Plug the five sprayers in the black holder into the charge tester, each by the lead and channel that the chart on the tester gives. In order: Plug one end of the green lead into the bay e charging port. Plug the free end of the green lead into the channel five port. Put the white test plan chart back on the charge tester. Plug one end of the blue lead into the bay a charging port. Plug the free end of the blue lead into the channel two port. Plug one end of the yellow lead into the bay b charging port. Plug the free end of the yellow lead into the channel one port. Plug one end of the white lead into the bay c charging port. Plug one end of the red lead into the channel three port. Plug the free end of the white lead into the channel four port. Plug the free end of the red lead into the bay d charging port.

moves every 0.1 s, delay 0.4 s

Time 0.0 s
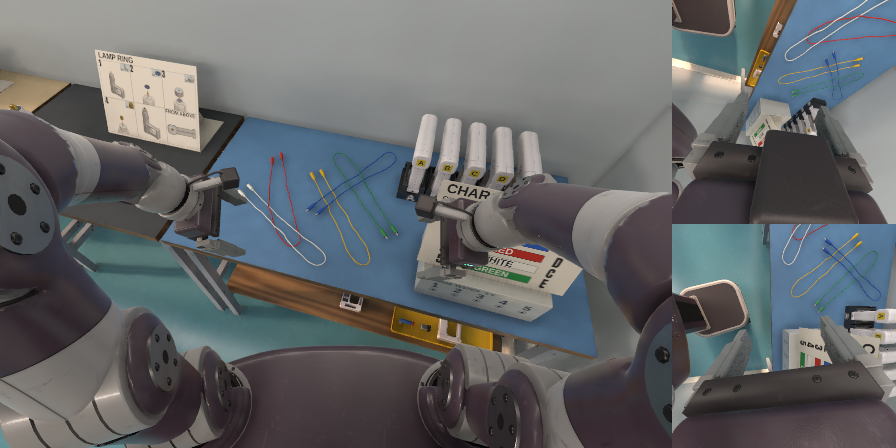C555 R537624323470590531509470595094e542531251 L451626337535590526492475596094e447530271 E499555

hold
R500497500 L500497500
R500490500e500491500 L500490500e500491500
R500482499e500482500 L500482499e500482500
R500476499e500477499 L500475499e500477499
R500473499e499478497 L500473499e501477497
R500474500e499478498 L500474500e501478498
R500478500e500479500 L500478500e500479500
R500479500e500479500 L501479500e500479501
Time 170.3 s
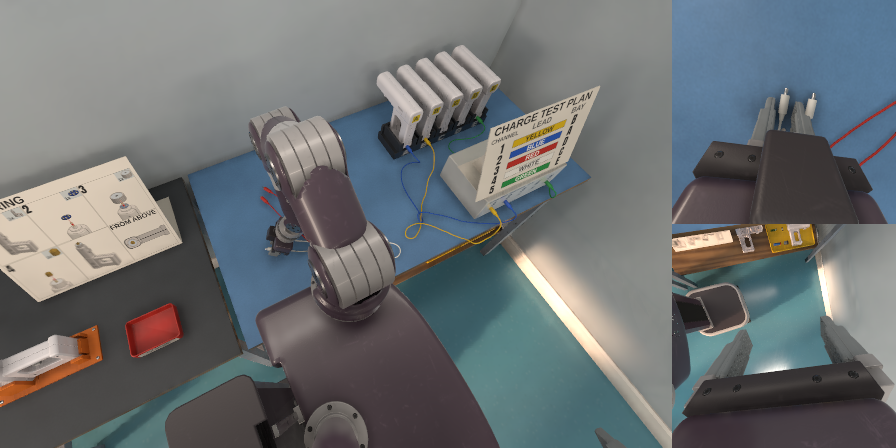C563 R597622239515590541589470534094e535528203 L448730347458591501503500600025e472609349 E563563

L500500499500499500500
hold
hold
hold
L502489499
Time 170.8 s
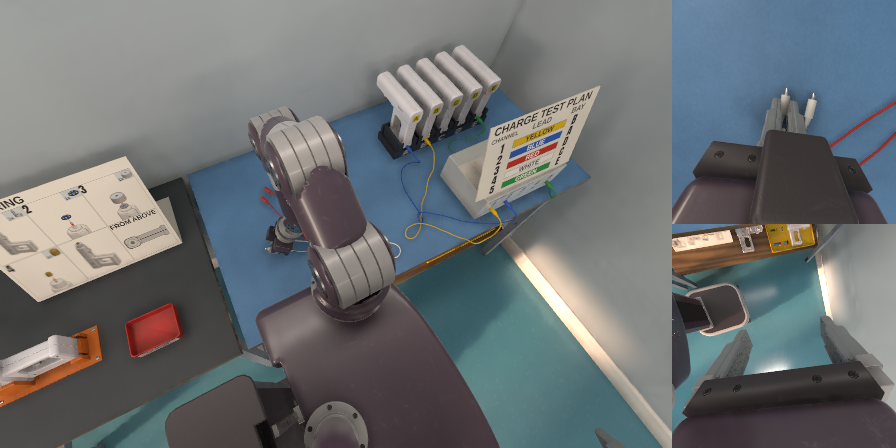C563 R597622239515590540589470534094e535528203 L448730347458591501503500600011e472609349 E563563

L504478499
L507468502500501500500
L512465505500503500500
L521470516499509500500
L529479528499515499500
L535487535499518499500
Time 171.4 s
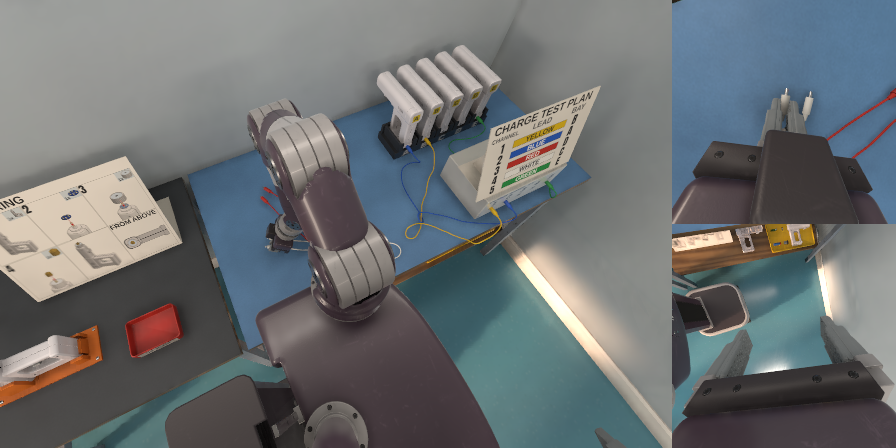C563 R598622239515590540589470534094e536528203 L450722347458591502503500600011e474601349 E563563

L537492537499519498500
L537494538499520498500
L537493538499521498500
L537492537500521498500
L537493537500520497500
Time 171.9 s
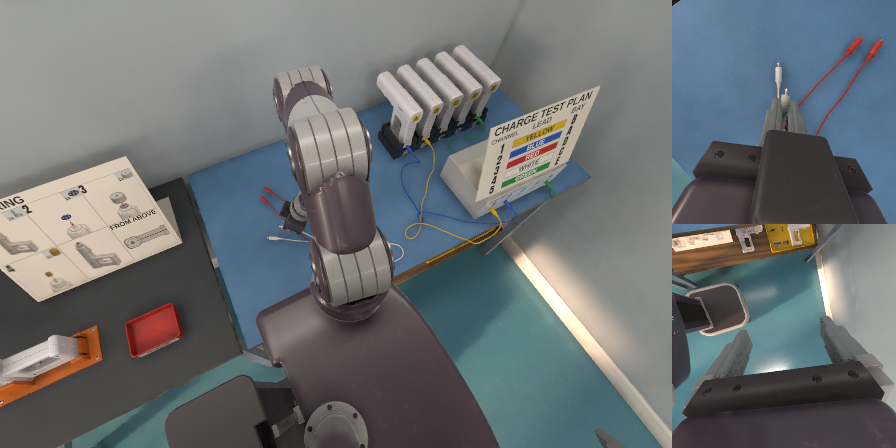C563 R597622239515590540589470534094e535528203 L465712361461591510528501596011e488590354 E563563

L537493537499520497500
L537493537499521498500
L537493537500521498500
L538493537500520498500
L537493536499519498500
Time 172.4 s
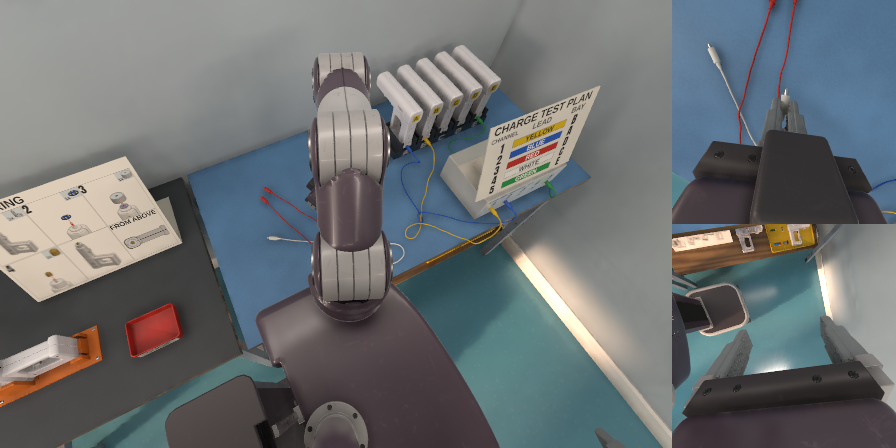C563 R597622239515590540589470534094e535528203 L485709382470593522564502577011e502587359 E563563

L535493534499518498500
L528494527500515498500
L520495518500511498500
L511496509
L504498503
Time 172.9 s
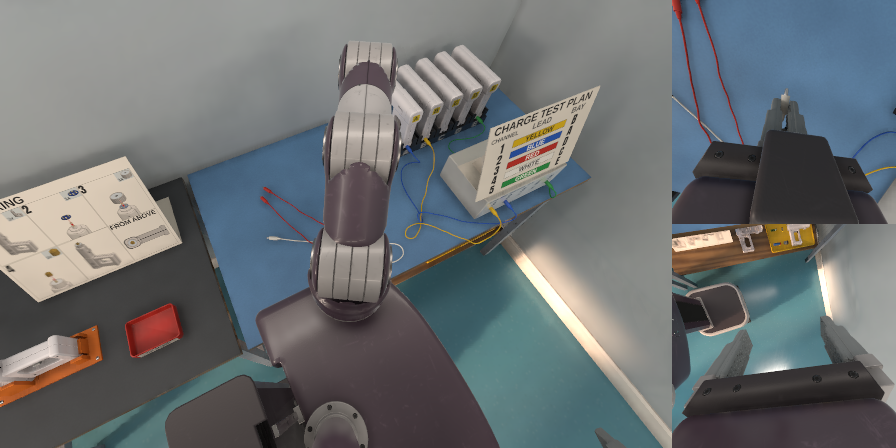C563 R597622239515590540589470534094e535528203 L502706399480594529584501554011e512585362 E563563

hold
hold
hold
hold
L500498498
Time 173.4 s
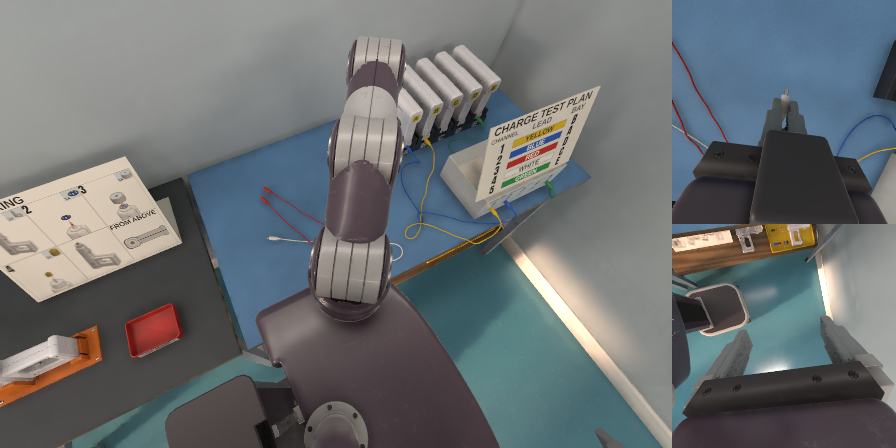C563 R597622239515590540589470534094e535528203 L508705404485594530589500546011e514585363 E563563

L500498497
hold
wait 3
B505500500
B515500500
B526500500
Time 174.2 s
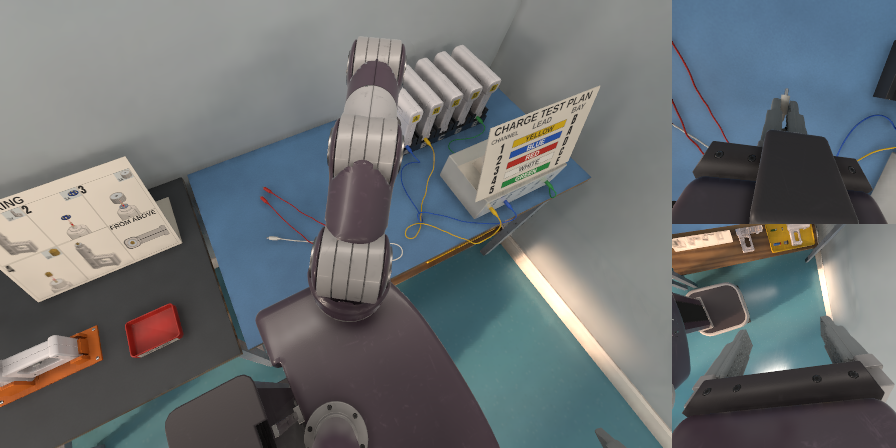C563 R597622239515590540589470534094e535528203 L508705404485594530589500546011e514585363 E563563

B537500500
L505501501 B546500500
B554499500
B560499500
B565499500
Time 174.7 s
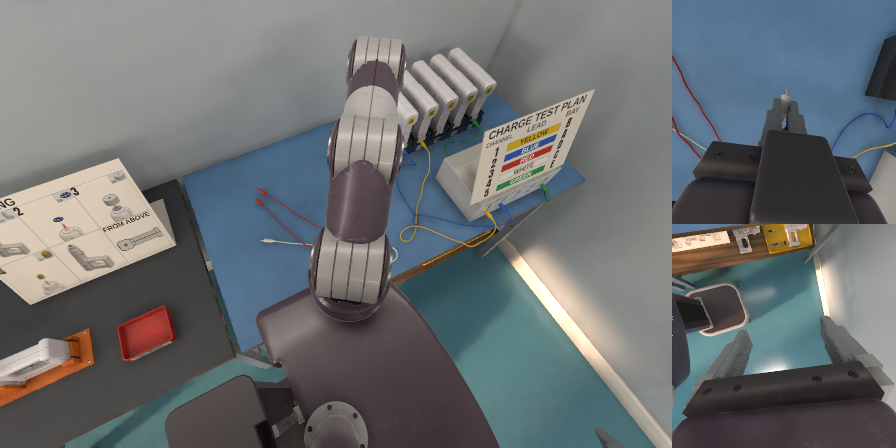C563 R598621239515590541589469534094e538528204 L509705404485594530589499546011e516585364 E563563

B568500500
B569500500
B568500500
B565499500
B561499499
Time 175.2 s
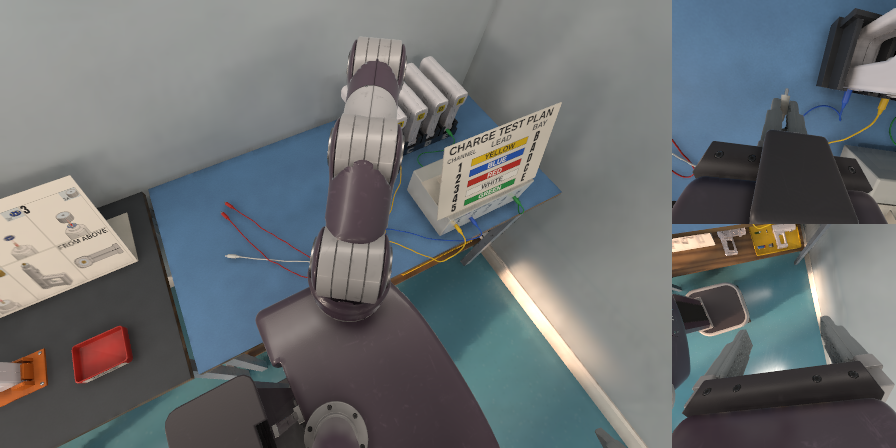C563 R598622239515590541589470534094e536528203 L508705404485594530589500546011e514585364 E563563

B554500499
B546500500
B537500500
B526500500
B515500500
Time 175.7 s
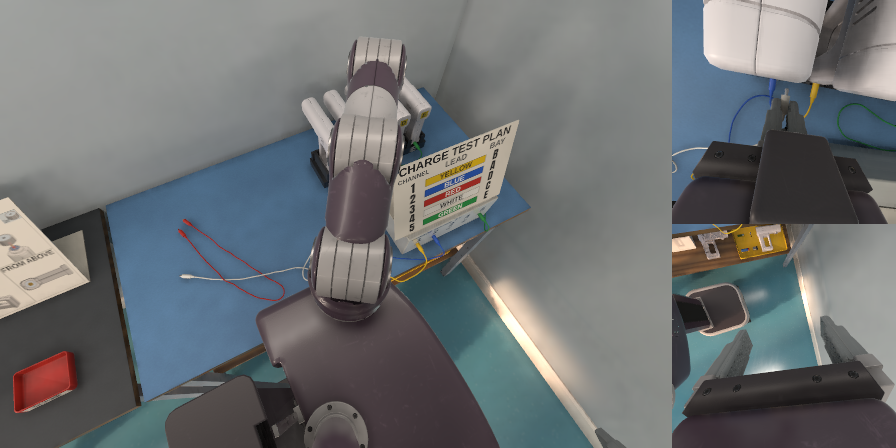C563 R597622239515590540589470534094e534528202 L507705404484594530589500546011e513585363 E563563

hold
hold
hold
hold
hold
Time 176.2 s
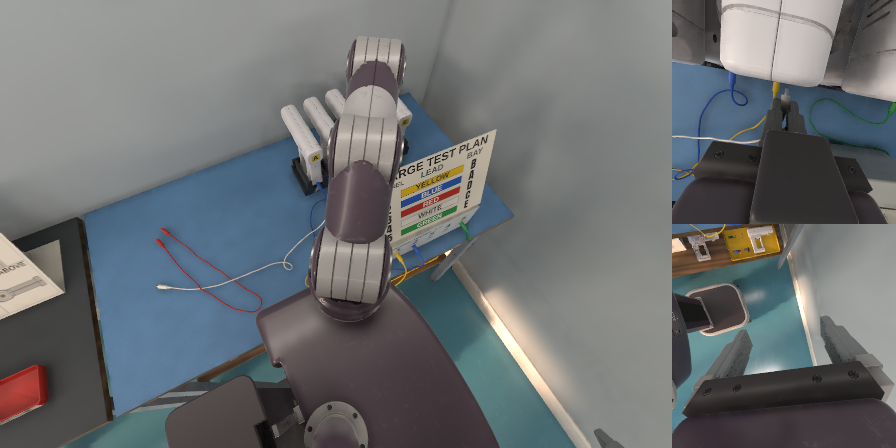C563 R597622238515590540589470534094e533528202 L507705403485594530589500546011e512585362 E563563

hold
hold
hold
hold
hold
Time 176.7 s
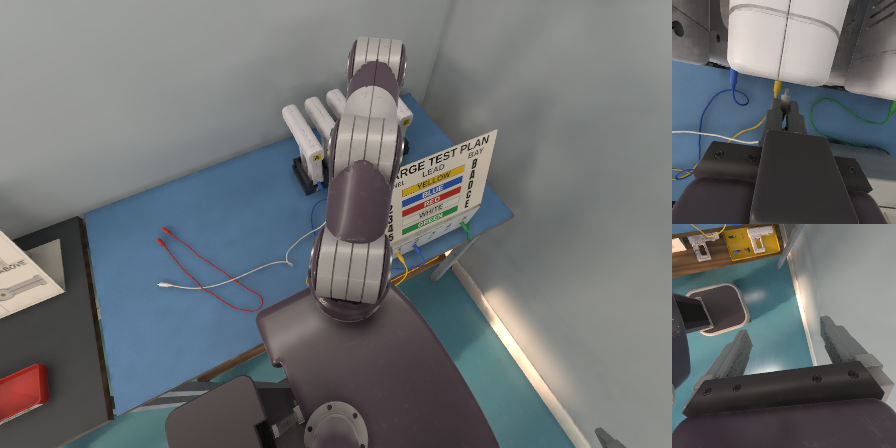C563 R597622239515590540589470534094e535528202 L508705404485594530589500546011e514585363 E563563

L507499504
L514501508
L516510508
L514519507499500500500
L509521504
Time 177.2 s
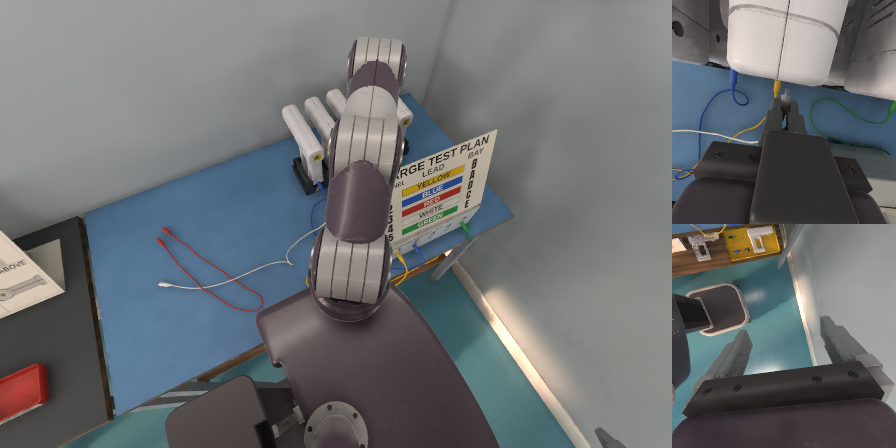C563 R598622239515590540589470534094e535528203 L509705405485594530589500546011e515585364 E563563

L503517501
L500509500
hold
hold
hold
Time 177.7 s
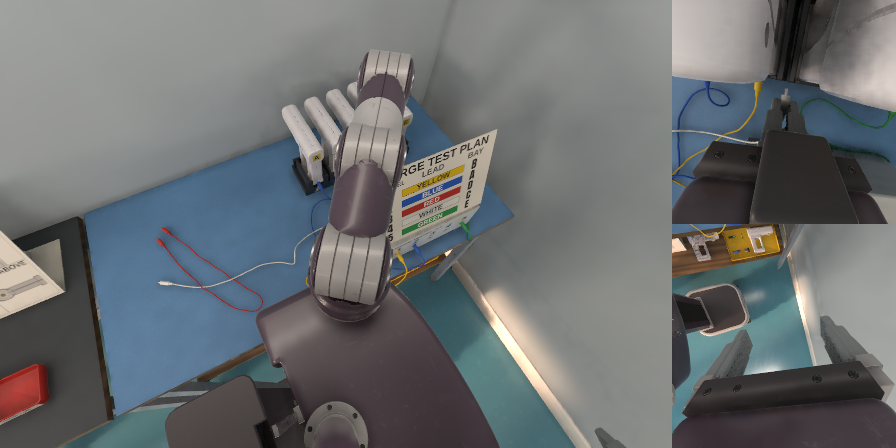C563 R597622239515590540589470534094e535528202 L514714408485594529589501546011e519594366 E563563

L505502503502500500500
L510506507504500501500
L513509509505500503500
L513509509505500503500
L511507509504500502500
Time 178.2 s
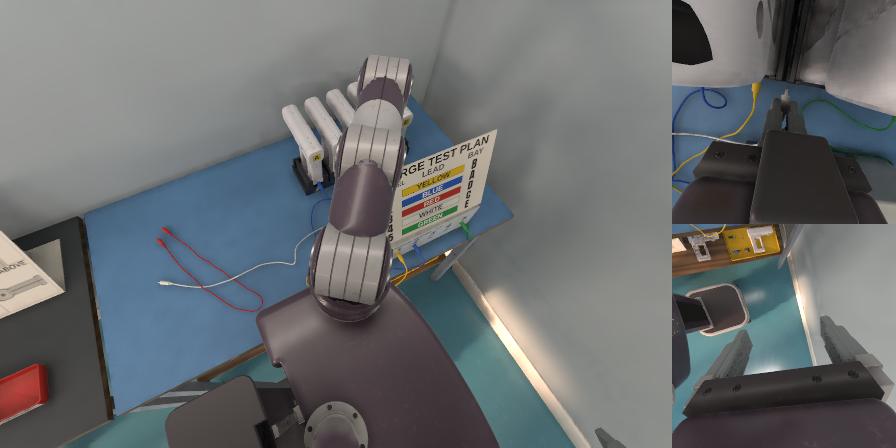C563 R597622239515590540589470534094e535528203 L515715408485594530589500546011e519596366 E563563

L507504508504500501500
L503501506
L499499505
L497499504
L497499503
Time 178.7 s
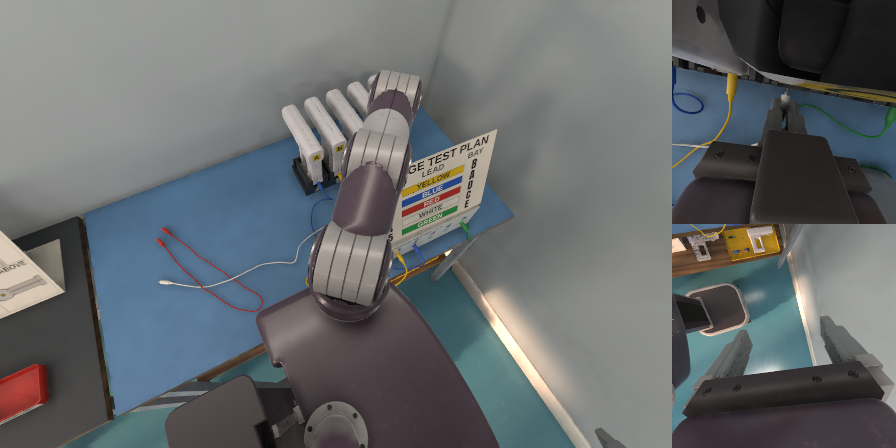C563 R597622239515590540589470534094e535528203 L520720413481591537589500546011e525603365 E563563

L498499502
hold
hold
hold
L498499503
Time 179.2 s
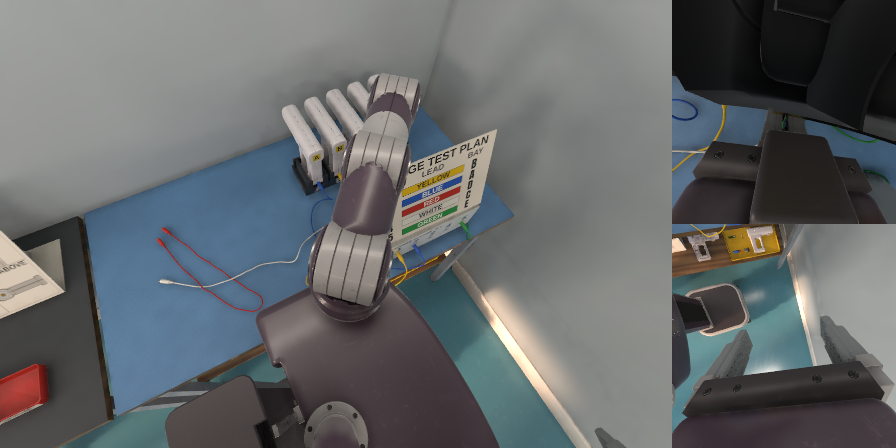C563 R597622239515590540589470534094e535528203 L520720416481591537589500546011e524604366 E563563

L497499505
L496499506
L496499507
hold
L497499504
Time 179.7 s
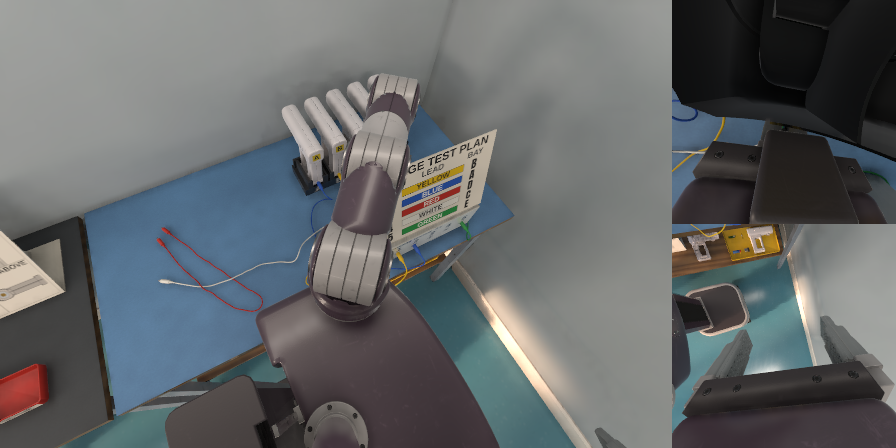C563 R597622239515590541589470534094e535528203 L520720416481591537589500546011e524604366 E563563

hold
hold
L499499502
L500499499
L500498498
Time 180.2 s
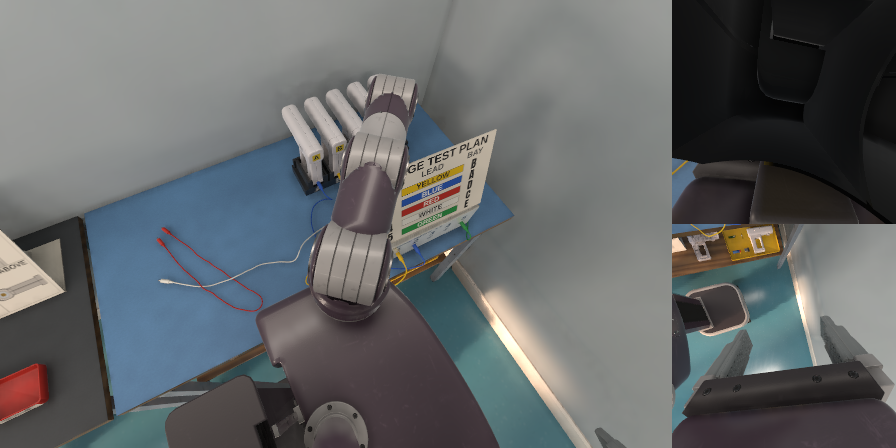C563 R597622239515590541589470534094e535528203 L519720417482591537589500545011e523605367 E563563

L500498497
hold
hold
hold
L500499498
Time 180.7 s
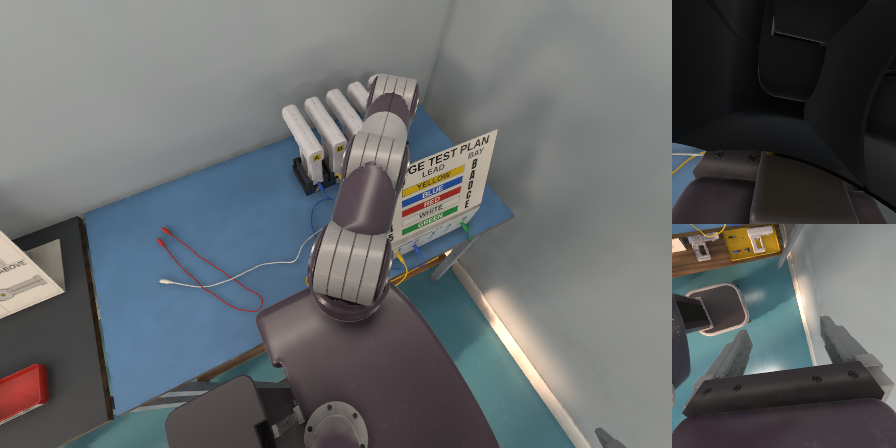C563 R597622239515590540589470534094e535528202 L519720416481591538589500546011e524604366 E563563

hold
L500499498500500500514
L500498498500500500506
hold
hold
